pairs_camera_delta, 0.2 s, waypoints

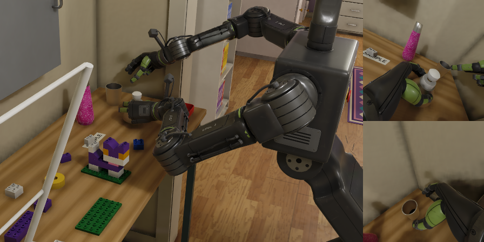R -181 -167 1717, -73 67 16, -23 -45 86, 79, tips 15 0 124, 23 94 125, 6 93 125, -10 40 66, -22 39 59. L -153 -45 1643, -18 1 98, 98 -1 18, 55, tips 16 -14 125, 24 -80 125, 7 -87 125, -10 -43 56, -22 -41 51. Base. Camera 771, 7 -88 -46

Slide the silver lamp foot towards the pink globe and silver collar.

R: position x=-3 y=+2 z=+4 rotation rx=+0.1 ry=+0.1 rz=+0.6 grip=-1 thumb thumb_x=+0 thumb_y=+0 thumb_z=+0 index index_x=+0 index_y=+0 index_z=+0 ring ring_x=+0 ring_y=+0 ring_z=+0 little little_x=+0 little_y=+0 little_z=+0 | L: position x=-9 y=-3 z=+8 rotation rx=+0.0 ry=+0.0 rz=-0.2 grip=-15 thumb thumb_x=+2 thumb_y=-36 thumb_z=-10 index index_x=-2 index_y=+19 index_z=-3 middle middle_x=-1 middle_y=+17 middle_z=-2 ring ring_x=+0 ring_y=+0 ring_z=+0 little little_x=+0 little_y=+0 little_z=+0 | base forward=+0 left=+0 turn_left=+0.0
